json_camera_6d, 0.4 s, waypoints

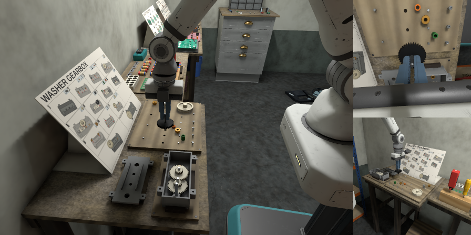R -38 -7 712, -2 82 57, 100 6 -6, 7. Base. Camera 517, 1 -82 -57
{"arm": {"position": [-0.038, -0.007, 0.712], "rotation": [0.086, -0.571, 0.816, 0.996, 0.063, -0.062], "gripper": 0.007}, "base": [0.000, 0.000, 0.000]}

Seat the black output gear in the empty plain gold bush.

{"arm": {"position": [0.004, 0.059, 0.629], "rotation": [0.086, -0.567, 0.819, 0.996, 0.061, -0.063], "gripper": 0.000}, "base": [0.000, 0.000, 0.000]}
